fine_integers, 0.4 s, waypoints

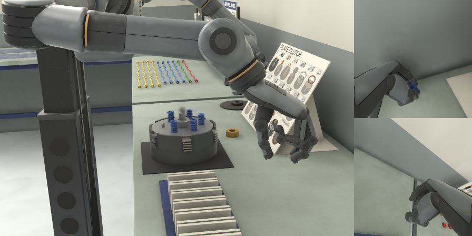R 430 -591 201, -1 1 -100, 98 -18 -1, 29, tips 17 24 124, 26 70 125, 6 70 125, -13 40 67. L 617 415 51, 7 -19 -98, -93 -37 0, 11, tips 17 -33 123, 25 -60 124, 6 -61 124, -13 -41 58. Base. Camera 273 -1323 493, -3 96 -29, 100 2 -4
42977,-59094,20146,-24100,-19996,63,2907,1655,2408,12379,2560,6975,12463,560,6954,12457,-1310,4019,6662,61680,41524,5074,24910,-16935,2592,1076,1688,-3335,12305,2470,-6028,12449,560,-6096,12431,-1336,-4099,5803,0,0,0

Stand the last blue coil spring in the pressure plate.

42908,-59161,20107,-24105,-19992,52,2908,1652,2416,12379,2567,7026,12449,560,6879,12449,-1325,4017,6672,59147,39714,13655,26317,-14033,2642,0,1881,-4978,11785,2377,-5317,12196,560,-5294,12088,-1323,-4115,5757,2,-1,2
